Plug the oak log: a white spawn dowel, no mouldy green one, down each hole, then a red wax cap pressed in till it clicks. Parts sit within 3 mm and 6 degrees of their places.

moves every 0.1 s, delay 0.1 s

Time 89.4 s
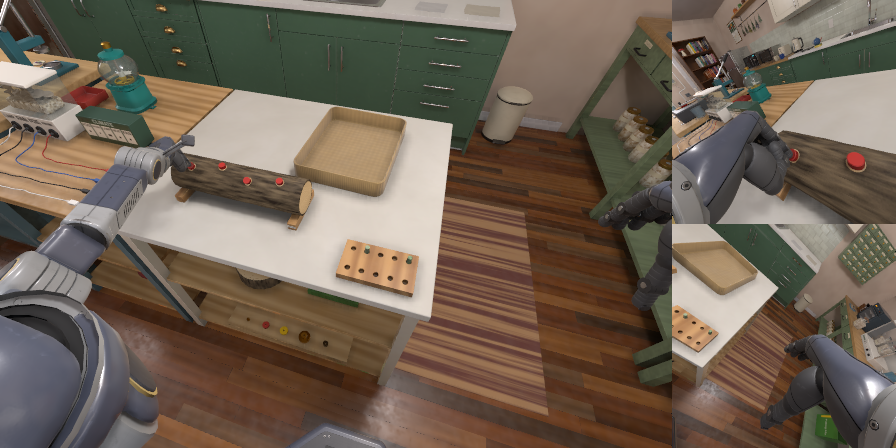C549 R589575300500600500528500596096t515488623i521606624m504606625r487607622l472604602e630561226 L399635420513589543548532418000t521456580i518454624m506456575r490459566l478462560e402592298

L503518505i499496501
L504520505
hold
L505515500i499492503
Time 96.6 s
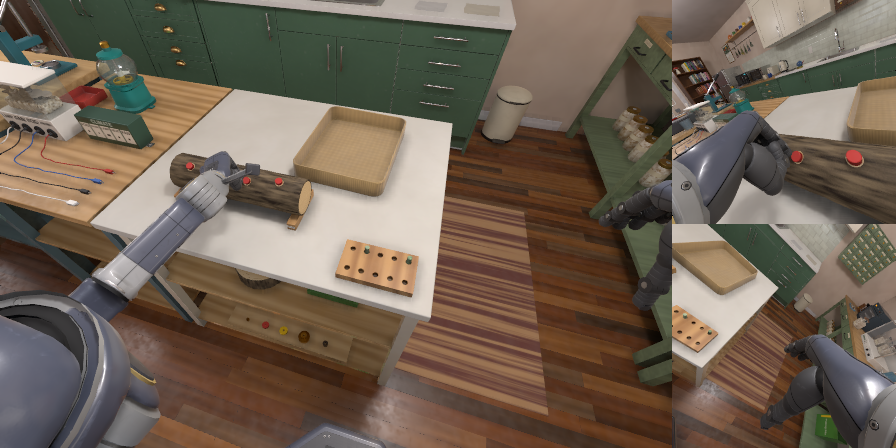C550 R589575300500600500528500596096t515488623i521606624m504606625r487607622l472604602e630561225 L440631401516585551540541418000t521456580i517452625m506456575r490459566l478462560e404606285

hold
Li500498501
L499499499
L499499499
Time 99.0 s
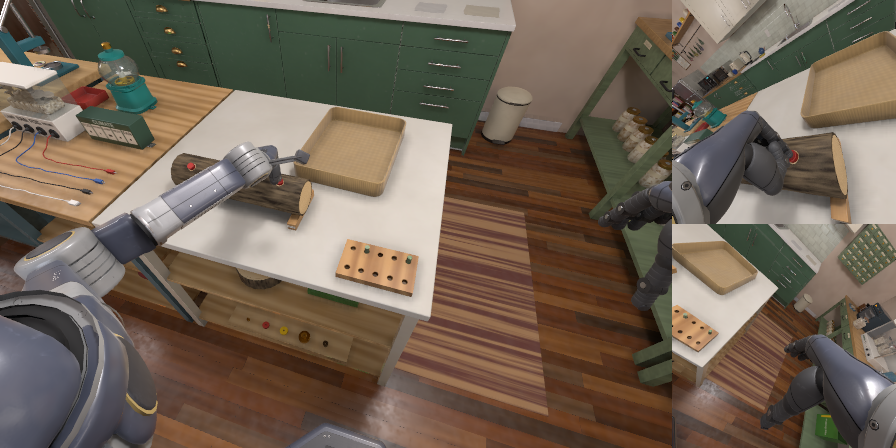C549 R589575301500600500528500596096t515488623i521606624m504606625r487607622l472604602e630561226 L464633404508597525516524404000t521456580i518455624m506456575r490459566l478462560e410591308

L501522502
L501523500
L501521499i498493502
L500512497i498492503
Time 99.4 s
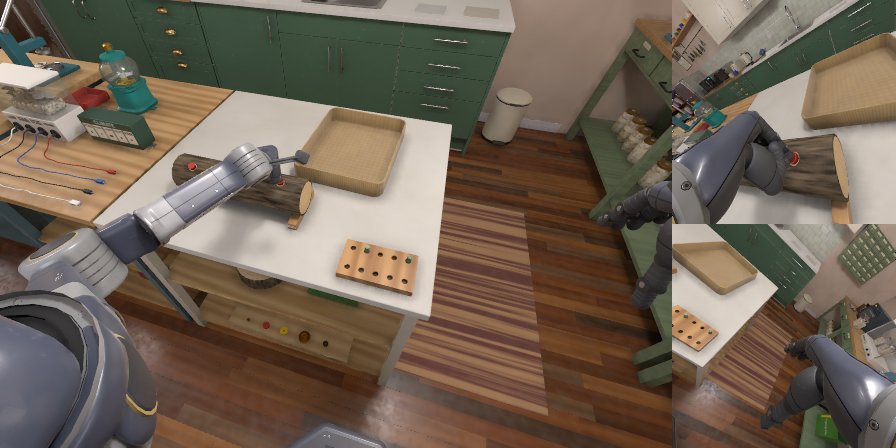C549 R589575301500600500528500596096t515488623i521606624m504606625r487607622l472604602e630562227 L464634405508596526516525404000t521456580i518457623m506456575r490459566l478462560e410592309

L499501495
L498491495i499494502
L497483494i499494502e494491500
L498484494i500499500e495491501
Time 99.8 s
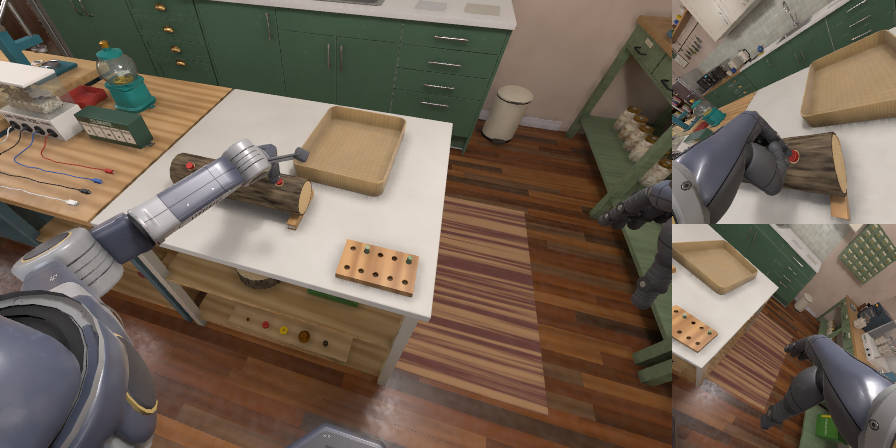C550 R589575300500600499528501596096t515488623i521606624m504606625r487607622l472604602e630561224 L464630401507597523516522404000t521456580i517449625m506456575r490459566l478462560e408590306

Li500502499
Li501503499
Li500499500
Li500498501
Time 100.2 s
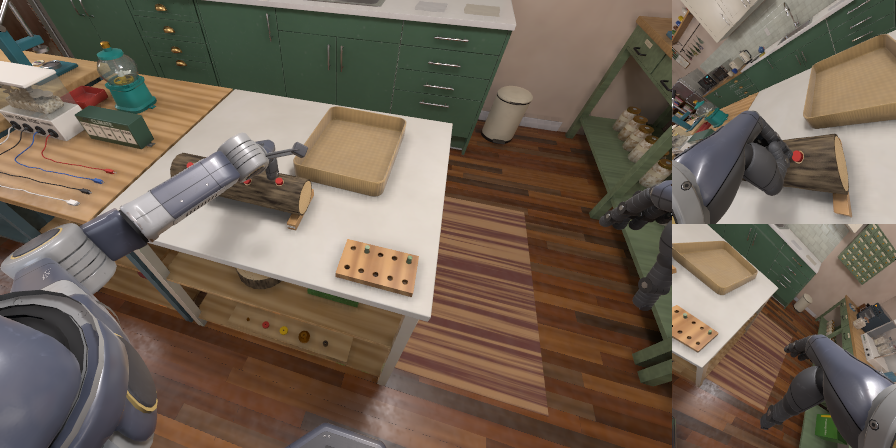C550 R589575300500600500528500596096t515488623i521606624m504606625r487607622l472604602e630561225 L464628401507597523516522404000t521456580i518454624m506456575r490459566l478462560e408589307

hold
L499492496
L498479491
L497467482
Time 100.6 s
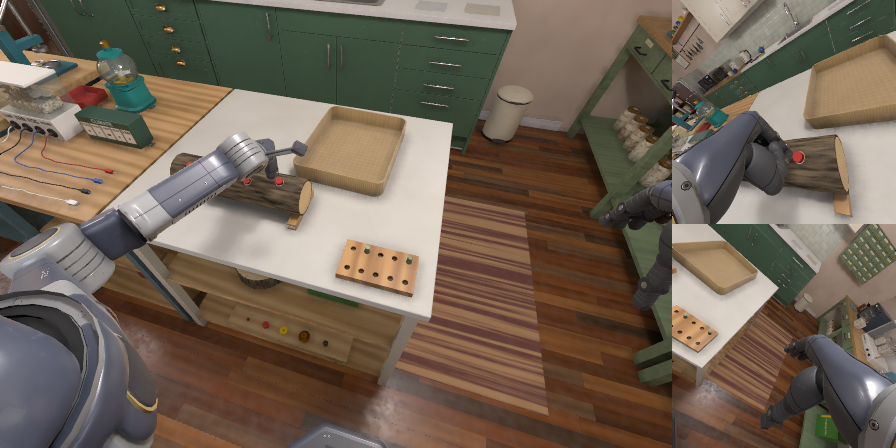C550 R589575300500600500528500596096t515488623i521606624m504606625r487607622l472604602e630561225 L463624399507597523516522404000t521456580i518452625m506456575r490459566l478462560e407588306

L497460472e485484493
L498461466e483483491
L498467464
L499475467
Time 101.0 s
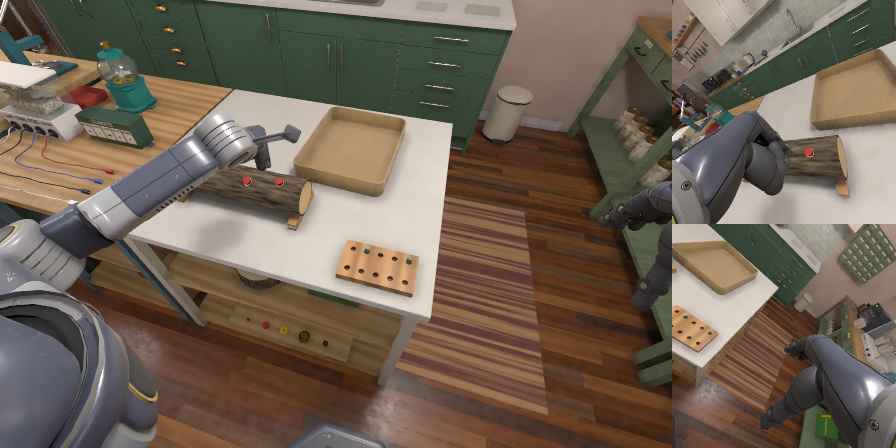C550 R589575300500600500528500596096t515488623i521606624m504606625r487607622l472604602e630561225 L462609386507597524516522404000t521456580i518452625m506456575r490459566l478462560e400582302

L500483473
L499490482
hold
hold
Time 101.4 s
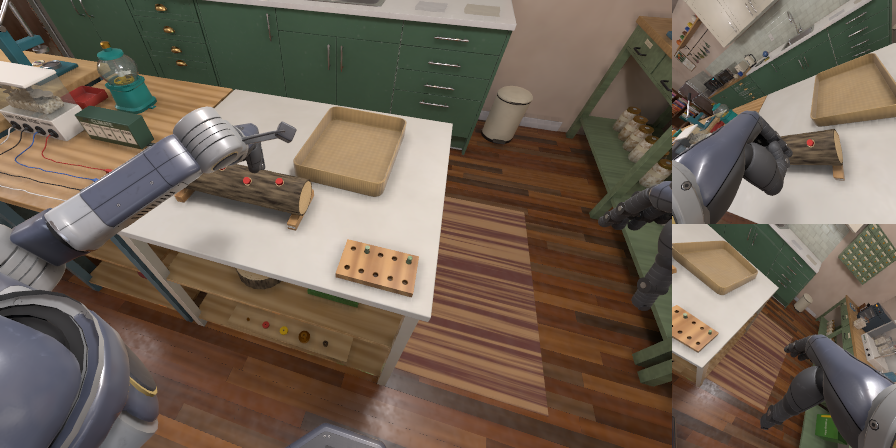C550 R589575300500600500528500596096t515488623i521606624m504606625r487607622l472604602e630561225 L462603378507597524516522404000t521456580i518452625m506456575r490459566l478462560e398581300

hold
Lt500500502i499497501
Lt499502518i499483504m500499511r500501505l500500501
Lt497519538i500465504m499491531r499499525l501502514
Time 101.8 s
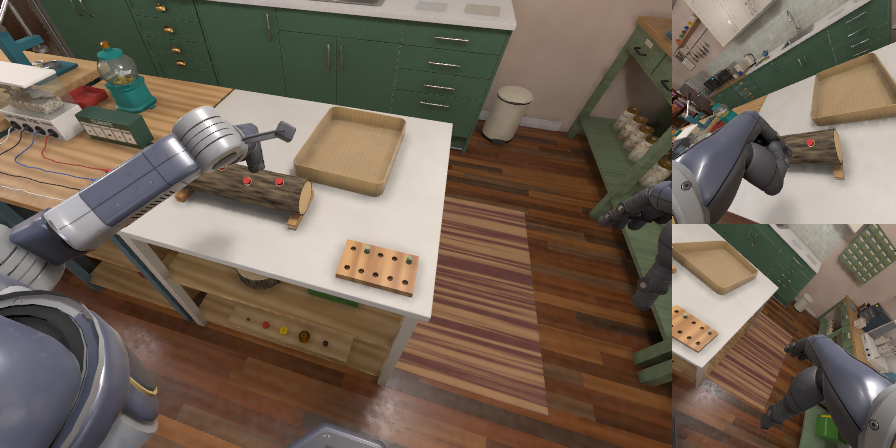C550 R589575300500600500528500596096t515488623i521606624m504606625r487607622l472604602e630561225 L462604378507597523516522404000t521456584i517448626m506457576r490460567l478462560e398581300

Lt495542541i501456501m498463547r498473550l498489538
Lt495552526i504460497m498441539r498446550l494458547
Lt497538508i504474496m499447520r499436529l493438530
Lt499520498i503486496m500473503r500462507l496445505
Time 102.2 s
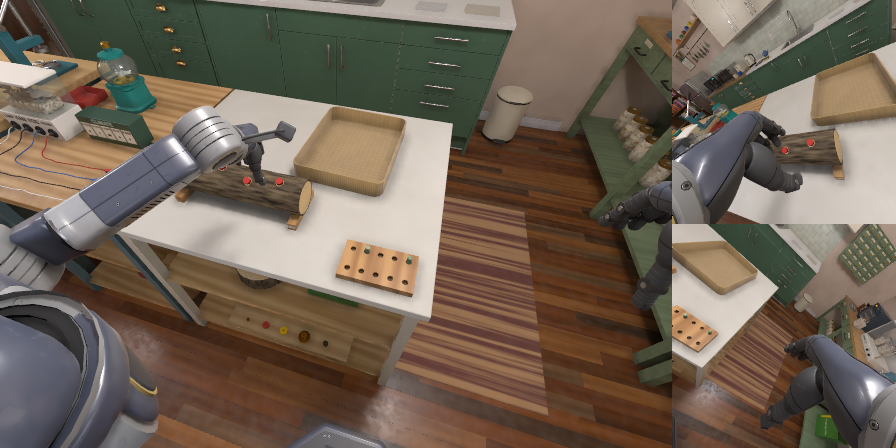C550 R589575300500600500528500596096t515488623i521606624m504606625r487607622l472604602e630561225 L462604378507597523516522404087t515505625i520400626m504405626r488414624l473426610e398581300

Lt500508498m500489499r500483498
Lr500492499l500489495
hold
hold
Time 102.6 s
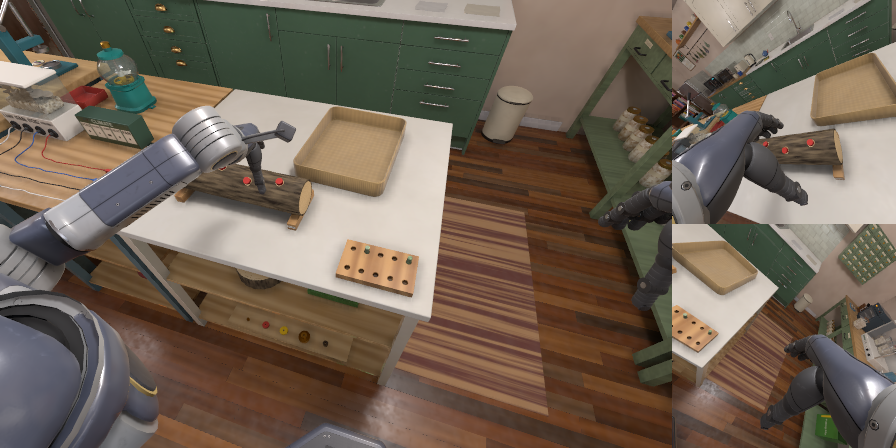C550 R589575300500600500528500596096t515488623i521606624m504606625r487607622l472604602e630561225 L462604378507597523516522404096t515512623i521394624m504394625r488395622l472399604e398581300

hold
Ll500498499
hold
hold
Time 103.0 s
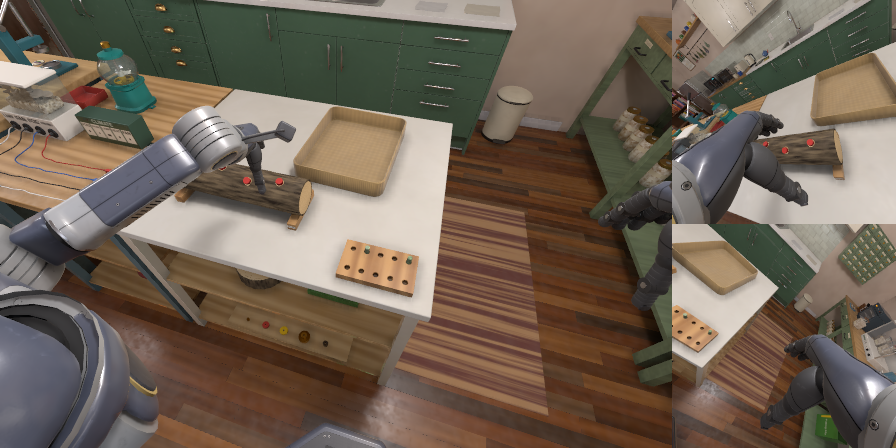C550 R589575300500600500528500596096t515488623i521606624m504606625r487607622l472604602e630561225 L462604378507597523516522404096t515513623i521394624m504394625r488393622l472396603e398581300

hold
hold
hold
hold
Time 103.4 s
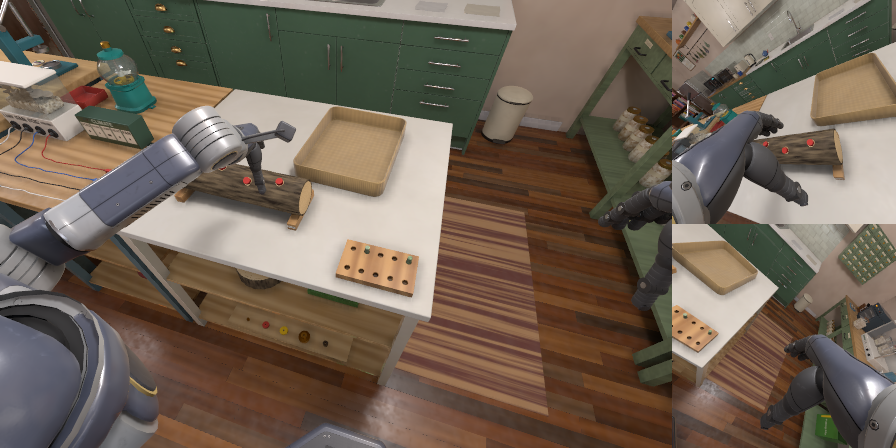C550 R589575300500600500528500596096t515488623i521606624m504606625r487607622l472604602e630561225 L462604378507597523516522404096t515513623i521394624m504394625r488393622l472396602e398581300

done
